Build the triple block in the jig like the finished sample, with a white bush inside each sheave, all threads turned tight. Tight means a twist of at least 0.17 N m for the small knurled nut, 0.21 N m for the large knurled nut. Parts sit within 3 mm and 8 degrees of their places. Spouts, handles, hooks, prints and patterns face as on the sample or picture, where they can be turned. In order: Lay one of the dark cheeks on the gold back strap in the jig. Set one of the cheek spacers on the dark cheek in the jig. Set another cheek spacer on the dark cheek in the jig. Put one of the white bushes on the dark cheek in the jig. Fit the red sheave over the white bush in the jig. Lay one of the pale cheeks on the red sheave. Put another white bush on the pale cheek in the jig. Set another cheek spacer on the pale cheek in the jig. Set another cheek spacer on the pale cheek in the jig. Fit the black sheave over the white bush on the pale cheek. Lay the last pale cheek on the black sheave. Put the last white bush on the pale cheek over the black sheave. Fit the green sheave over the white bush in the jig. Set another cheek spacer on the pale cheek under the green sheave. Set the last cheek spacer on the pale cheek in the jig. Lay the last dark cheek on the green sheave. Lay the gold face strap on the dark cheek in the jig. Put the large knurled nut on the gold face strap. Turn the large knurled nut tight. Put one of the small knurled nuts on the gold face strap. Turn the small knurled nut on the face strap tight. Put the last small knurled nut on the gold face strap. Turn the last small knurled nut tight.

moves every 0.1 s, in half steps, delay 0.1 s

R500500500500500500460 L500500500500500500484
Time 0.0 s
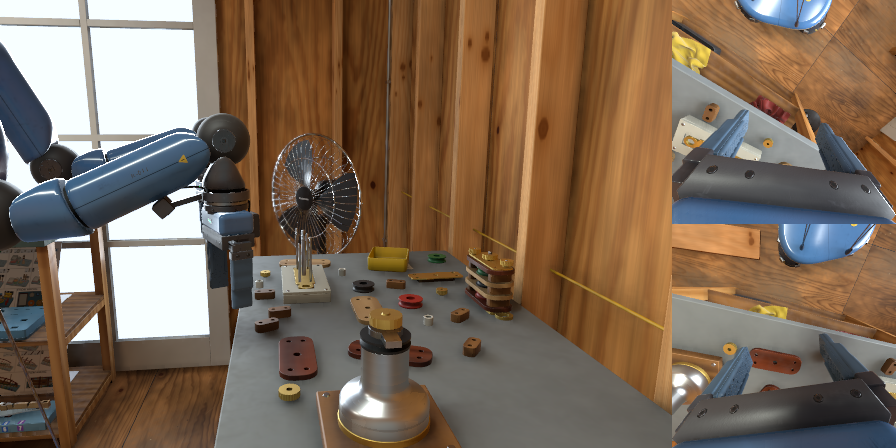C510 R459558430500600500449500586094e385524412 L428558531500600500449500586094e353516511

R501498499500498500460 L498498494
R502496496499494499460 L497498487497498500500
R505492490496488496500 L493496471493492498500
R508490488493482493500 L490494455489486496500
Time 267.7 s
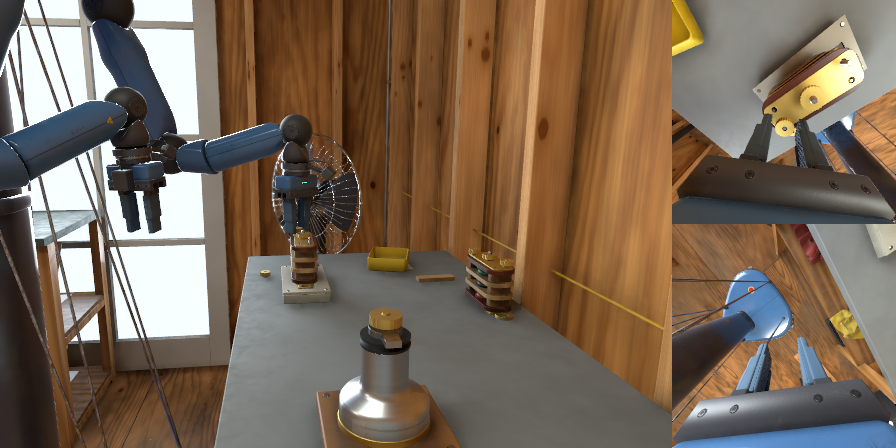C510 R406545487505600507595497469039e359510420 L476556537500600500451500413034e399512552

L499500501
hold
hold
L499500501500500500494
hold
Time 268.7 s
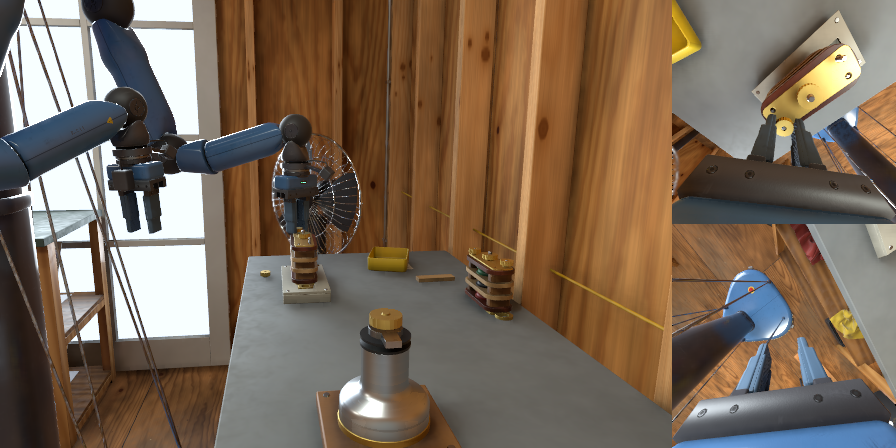C510 R406545487505600507595497469039e359510420 L476556536500600500424500435024e399512552

L499500501500608500500
L499500501500610500500
L499500501500610500500
L499500501500608500500
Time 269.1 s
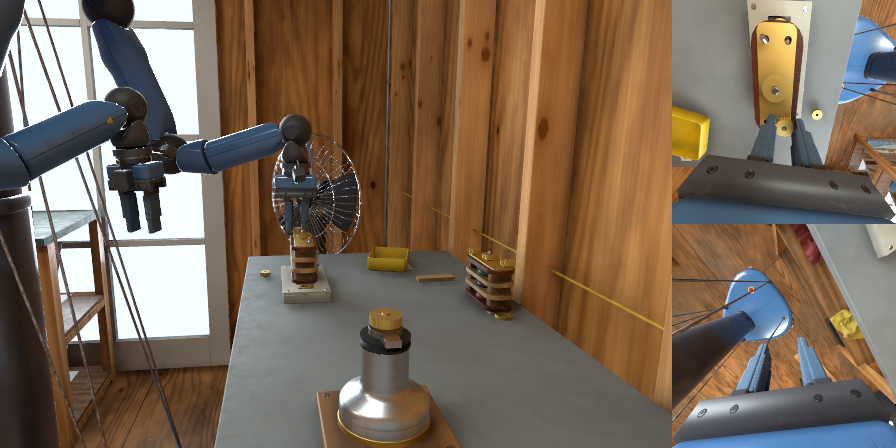C510 R406545487505600507595497469039e359510420 L476556536500600500403500524024e399512552

L499500501500608500500
L499500501500608500500
L499500501500608500500
L499500501500608500500
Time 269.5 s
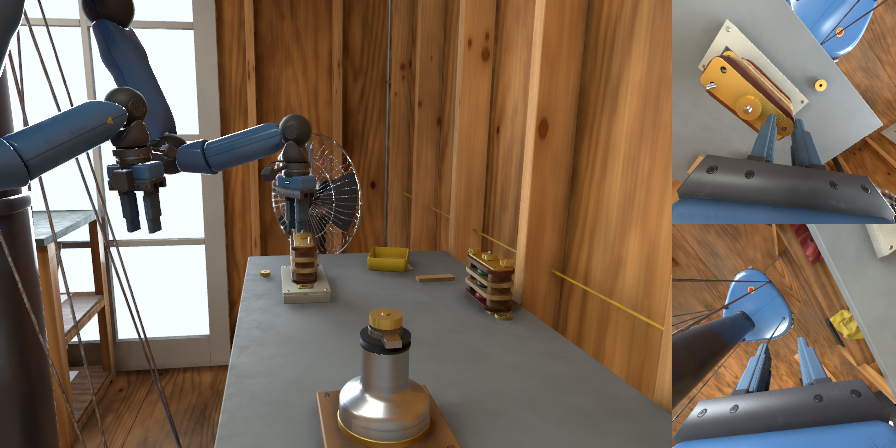C510 R406545487505600507595497469039e359510420 L476556536500600500443500582024e399512552

L499500501500610500500
L499500501500610500500
L499500501500608500500
L499500501500608500500
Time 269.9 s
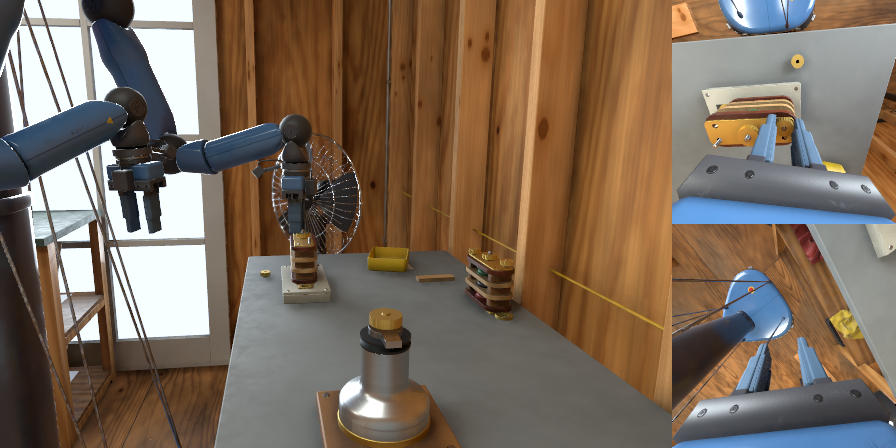C510 R406545487505600507595497469039e359510420 L476557536500600500523500597024e399512552

L497500503500608500500
L498500504500608500500
L498500504503608500500
L498500504503608500500
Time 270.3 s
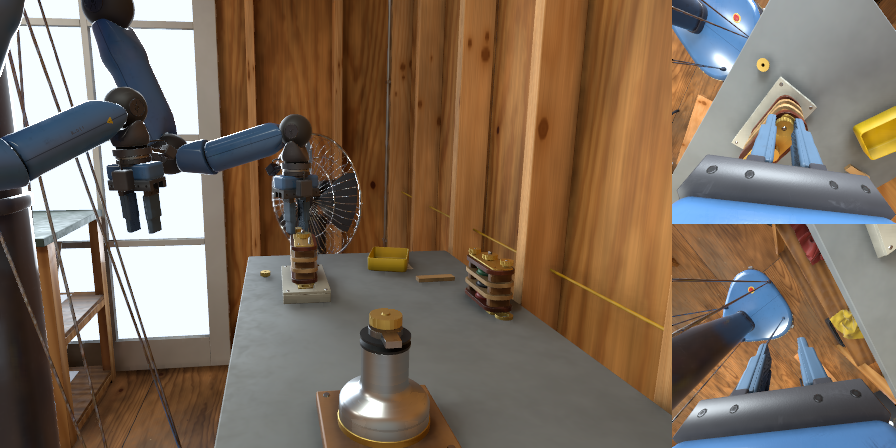C510 R406545487505600507595497469039e359510420 L476557536500600499588500548024e399512552

L498500504500608500500
L498500504500610500500
L498500504501610499500
L500500503501608499500
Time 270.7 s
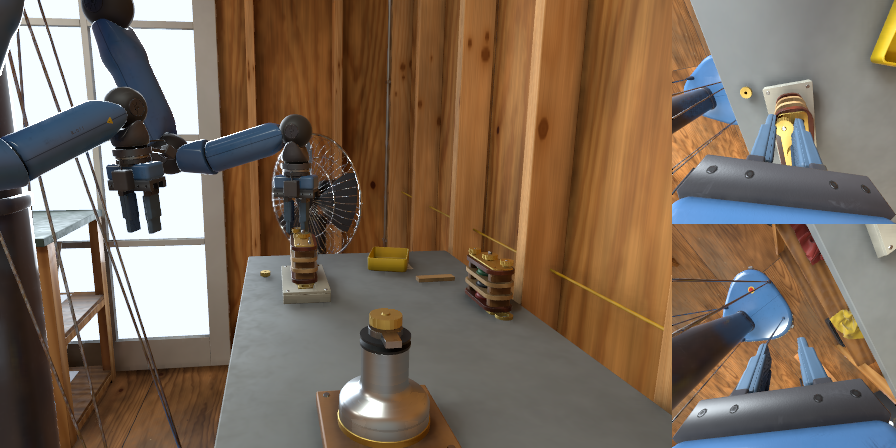C510 R406545487505600507595497469039e359510420 L476557536500600499594500467024e399512552

L500500503500608500500
L500500503500608500510
L500500503501608499509
L500500503501602499500
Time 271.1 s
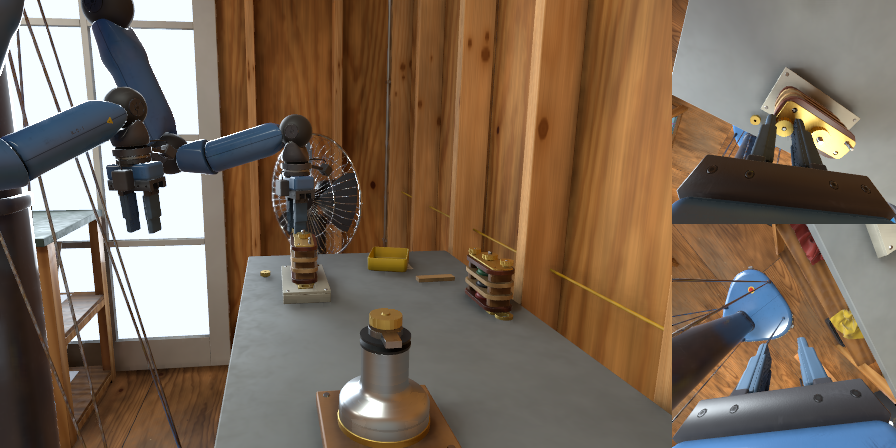C510 R406545487505600507595497469039e359510420 L476557536500600500540500408024e399512552

L500500503500562500500
L500498500500514500500
L500498500500458500500
L500500500500412500500
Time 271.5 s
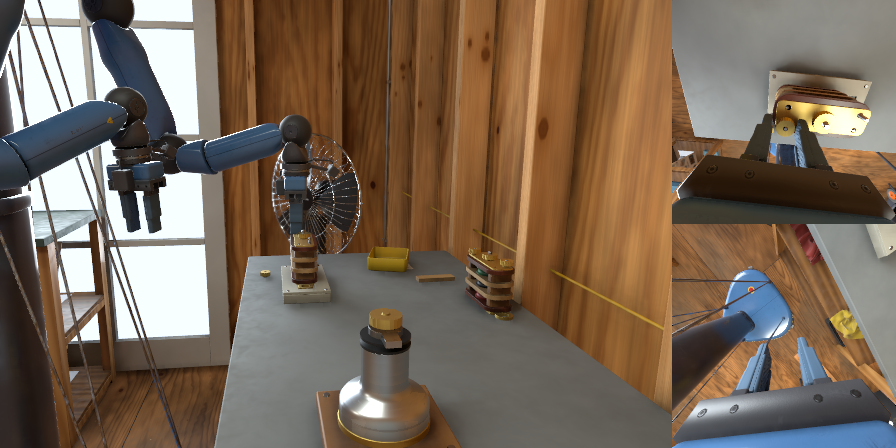C510 R406545487505600507595497469039e359510420 L476557537500600500509500400033e399512552

L500500500500394500500
L500500500500390500500
L500500500500390500500
L500500500500392500500
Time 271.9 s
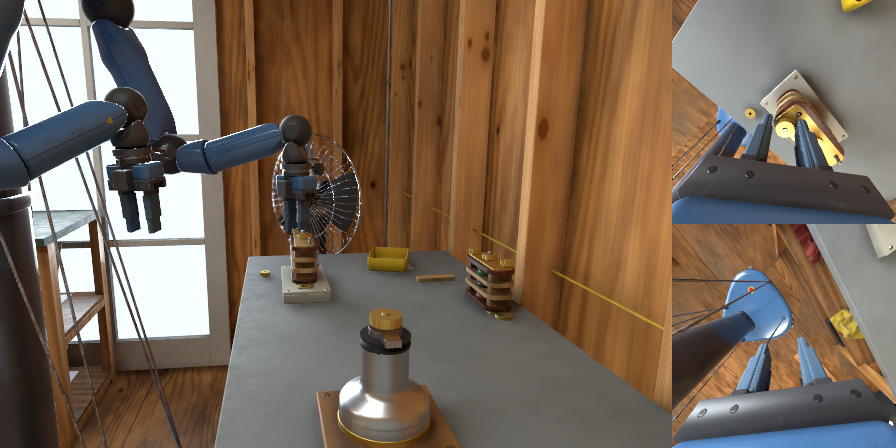C510 R406545487505600507595497469039e359510420 L476557537500600500578500438033e399512552

L500498500500392500500
L500498500500392500500
L500500500500392500500
L500500500500392500500
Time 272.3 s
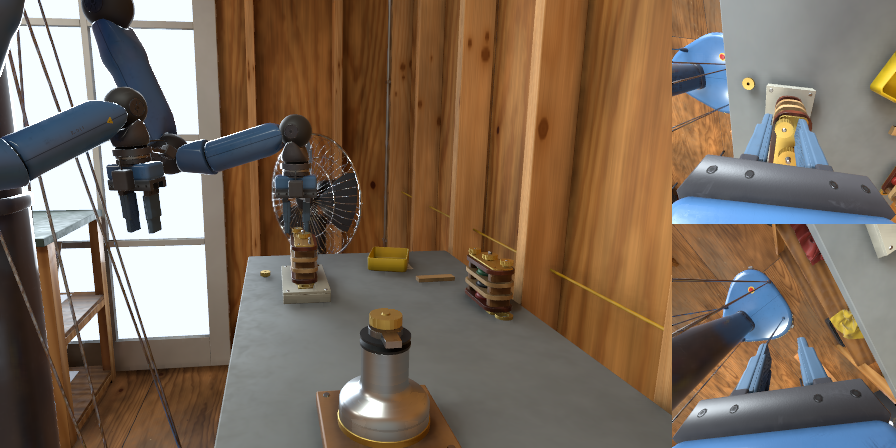C510 R406545487505600507595497469039e359510420 L476557537500600500599500515033e399512552

L500500500500392500500
L500500500500390500500
L500498500500390500500
L500498500500392500500
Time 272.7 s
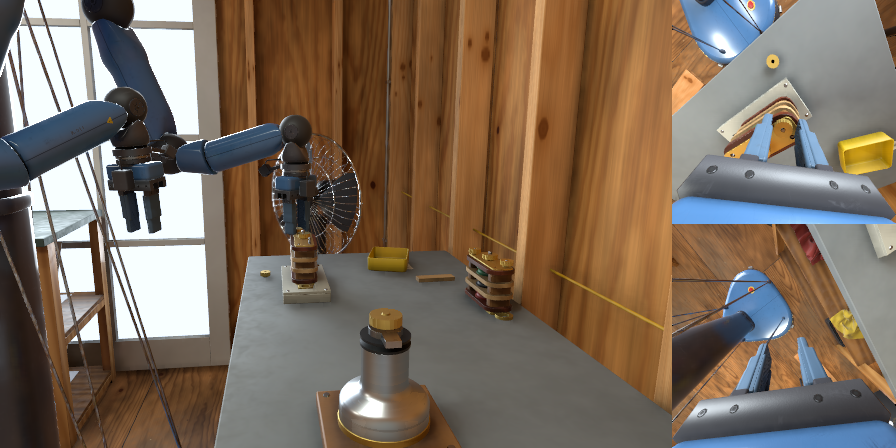C510 R406545487505600507595497469039e359510420 L476557537500600500555500584033e399512552

L499500499500392500500
L499500499500392500500
L500500500500392500500
L500500500499390499500
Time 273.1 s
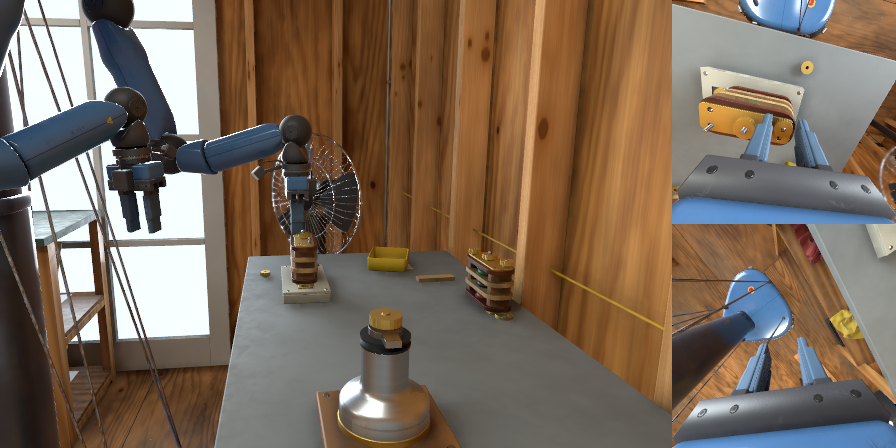C510 R406545487505600507595497469039e359510420 L476557536500600500475500597033e399512552

L500500500499390499500
L499498501500392500500
L500498500500392500500
L500500500500392500500
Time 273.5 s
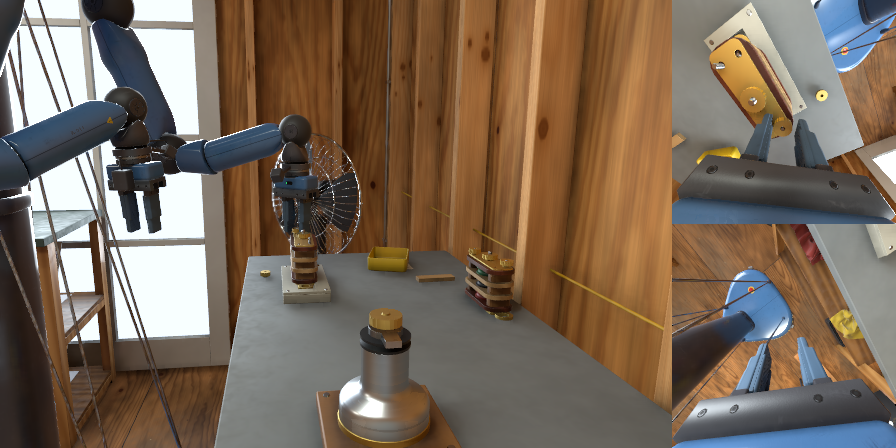C510 R406545487505600507595497469039e359510420 L476557537500600500407500537033e399512552

L500500500500390500500
L500500500500390500500
L500500500499392499500
L500500500499392499477
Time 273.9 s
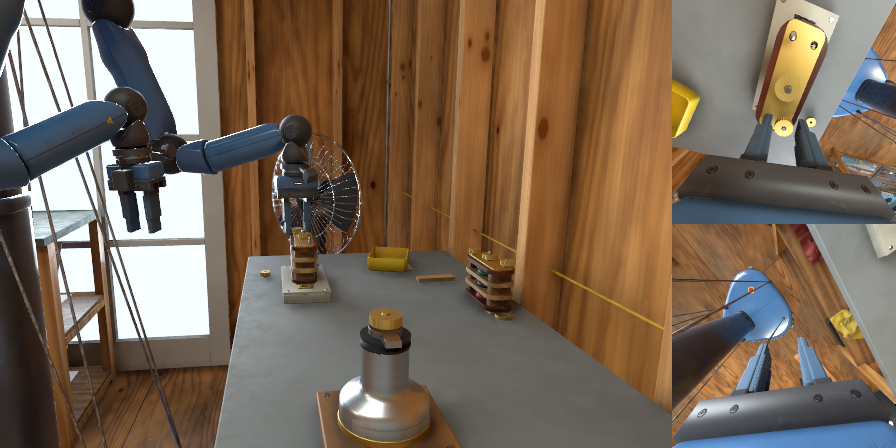C510 R406545487505600507595497469039e359510420 L476557537500600500411500455033e399512552

L500498500500392500500
L500498500500398500500
L500500500500438500500
L500500500500478500500
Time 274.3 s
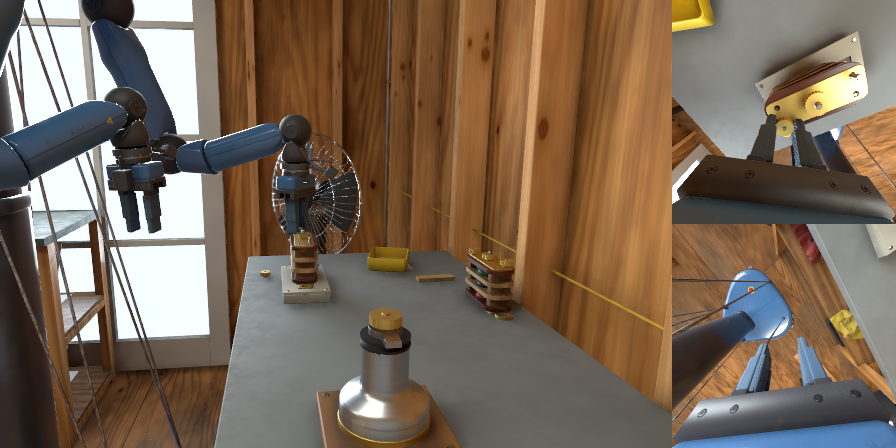C510 R406545487505600507595497469039e359510420 L476557536500600500456500410024e399512552

hold
hold
L501500501500546500500
L501500501500592500500
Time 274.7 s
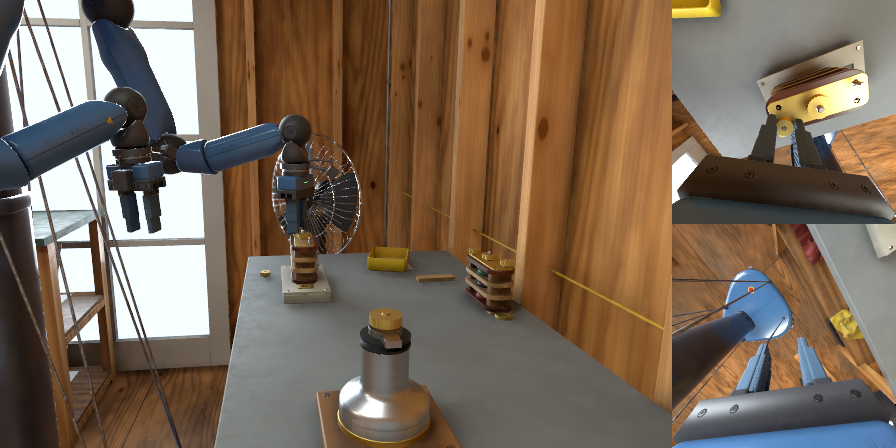C510 R406545487505600507595497469039e359510420 L476557536500600500448500415024e399512552

L500500500500606500500
L500500500500606500500
L500500500500606500500
L500500500500606500500
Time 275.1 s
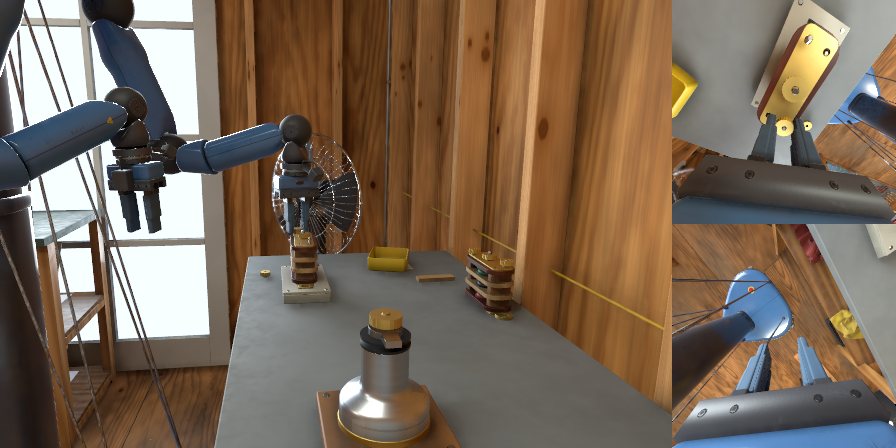C510 R406545487505600507595497469039e359510420 L476557537500600500402500479024e399512552

L499500501500606500500
L497500500500606500500
L497500500500606500500
L497500500500606500500
